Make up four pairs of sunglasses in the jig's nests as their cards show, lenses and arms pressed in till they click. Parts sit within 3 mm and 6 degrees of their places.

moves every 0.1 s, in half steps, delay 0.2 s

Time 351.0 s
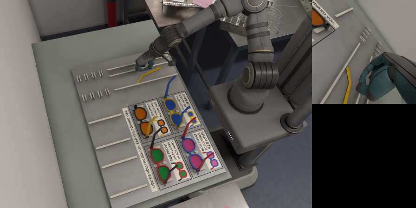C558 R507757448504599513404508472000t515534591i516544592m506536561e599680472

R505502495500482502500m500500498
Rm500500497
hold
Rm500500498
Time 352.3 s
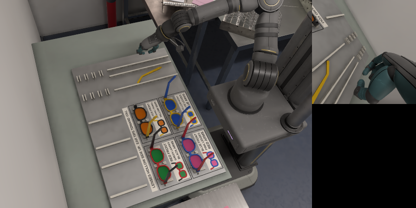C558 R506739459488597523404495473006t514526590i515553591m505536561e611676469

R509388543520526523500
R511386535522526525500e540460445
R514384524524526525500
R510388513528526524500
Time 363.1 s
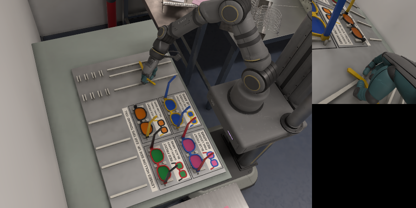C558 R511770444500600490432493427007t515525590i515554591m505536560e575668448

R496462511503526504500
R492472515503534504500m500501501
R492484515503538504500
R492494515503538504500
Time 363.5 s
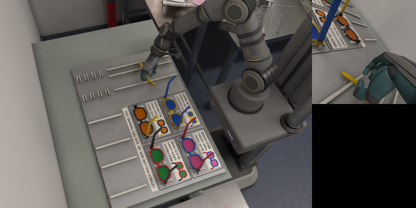C558 R510765445498600491427493432007t515525590i515554591m505536562e579665446

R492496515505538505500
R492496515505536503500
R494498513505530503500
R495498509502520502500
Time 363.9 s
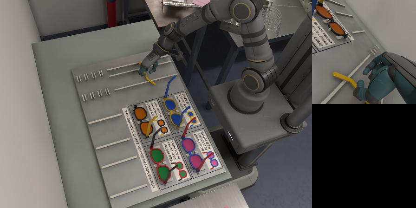C558 R509763448494600494413492452008t515525590i515554591m505537563e582662444

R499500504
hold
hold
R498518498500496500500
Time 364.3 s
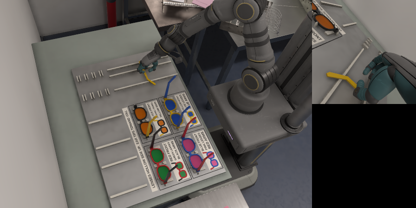C558 R508762450492600497407491465008t515525590i515554591m505537563e584660443

R496536499
R496544499500496500500
R498536500
R500526500
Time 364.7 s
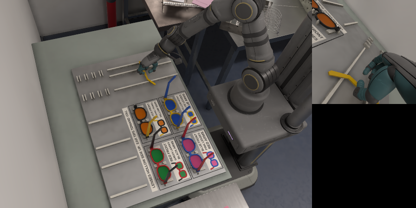C558 R508765450492600497407491464008t515525590i515554591m505537563e582662445

R498518498
R498510498
hold
hold
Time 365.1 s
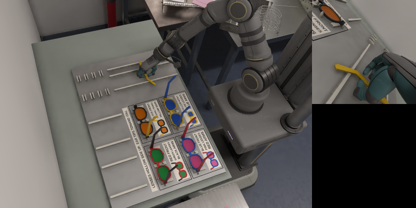C558 R508771450492600497408491463008t515525590i515554591m505537563e580665448

hold
Rt500504500i501495500
hold
Ri500495500
Ri500495500
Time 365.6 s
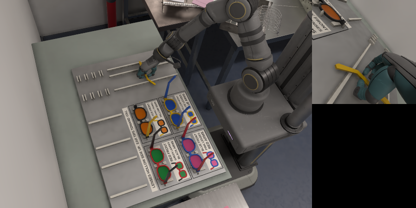C558 R507771450492600497408491463005t515527590i515552592m505537563e580665448

Rt500502500i500495500
Rt500502500i501495500
Rt500499499i500499499m500500499
Rt500501499i500498498m500500497
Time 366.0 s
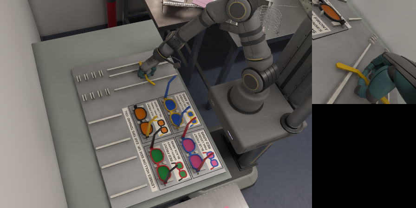C558 R507771450492600497408491463000t515529591i515547592m505537563e580665448

R500492500
R500480500t501504499i501497499m500500497e511490494
R500466500m500500497
R498456500
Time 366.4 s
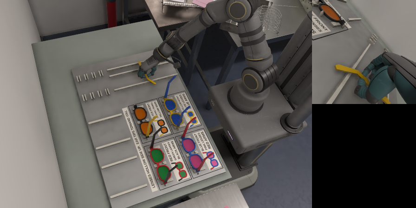C558 R508771450492600497408491463000t515529590i516546591m505537560e580665448

R498462498t500503499m500500497
R500478498
R500492498
hold
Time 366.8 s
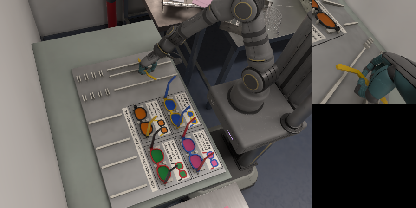C558 R507764450492600497408491463000t515530590i516546592m505537557e583662445

hold
R495494491490500498500
R493486479478500491500
R489480467465502485500
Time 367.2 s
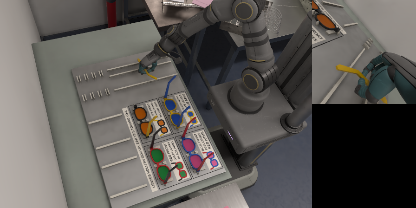C558 R507763450492600496408491463000t515530590i516546592m505537556e583661444

R487476457456502478500
R485474454450504477500
R484472452448502476500
R484472452448504476500
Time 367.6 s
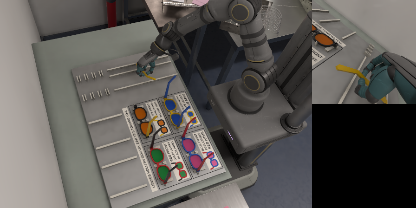C558 R506759443501597474406492466000t515530590i516546592m505537556e580662443

R486472450448502476500
R486472450448504476500e477528522
R486474448448502478500
R484474450448504478500
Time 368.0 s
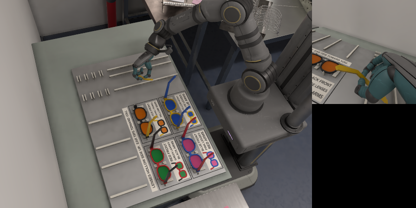C558 R503753431516579441405496470000t515530590i516546592m505537556e574667446

R484476450448504478500
R486476448448504476500
R486476446448502476500
R488478445448502478500
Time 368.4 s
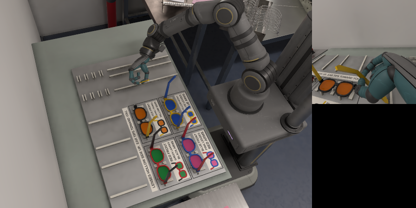C558 R501748422523556421404500472000t515530590i516546592m505537556e571672449

R488480449450504479500
R491486457457504482500e484534517
R493494467467502485500e486532514
R495504479480502491500
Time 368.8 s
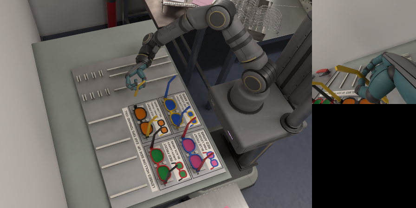C558 R499743412528525407404505473000t515530590i516546592m505537556e566678451

R496508488489502496500
hold
Rt502503499
hold
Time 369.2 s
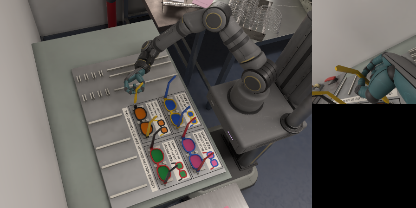C558 R498743408527511404404507473000t515530590i516546592m505537556e564683453

hold
R500508500495500497500
R500514500491500495500
R500514500
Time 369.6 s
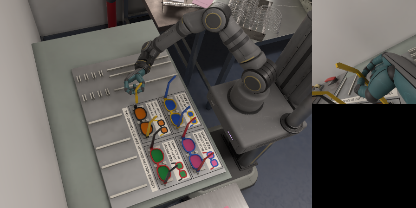C558 R498744408527511404404507473000t516530590i516546592m505537556e564683453

R500510500496500499500
R500508500
R500508500
R498508500
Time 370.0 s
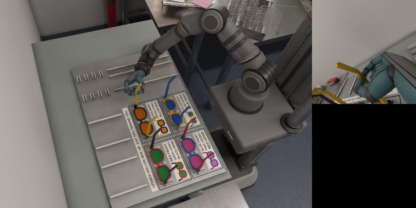C558 R498746409527506404404508473000t516530590i516546592m505537556e563686454

R498508498
R500508498
R500506500
R500504500
